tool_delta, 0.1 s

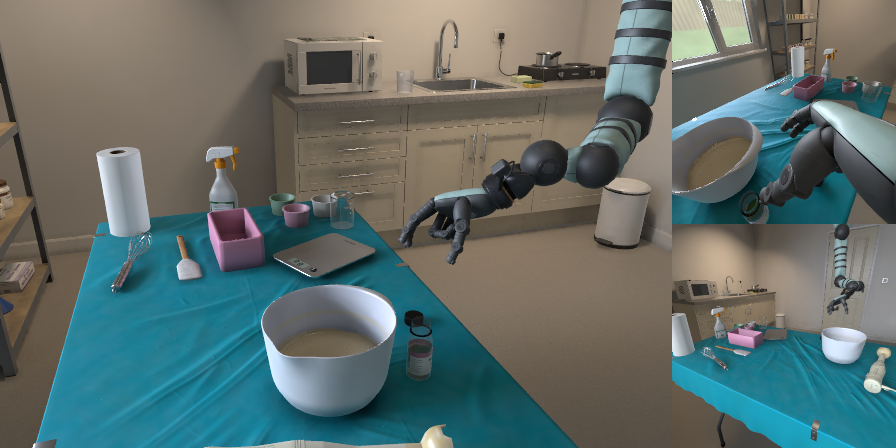R 159 395 867, -49 76 -42, -66 -1 75, 85, tips 15 -3 124, 25 97 126, 5 97 125, -11 40 66, -27 38 60. Base. Camera 606, 0 38 93, 100 1 0

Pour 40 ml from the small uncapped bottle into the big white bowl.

R497481493504503497501t500500500i500500500m500500500r500500500l500500499
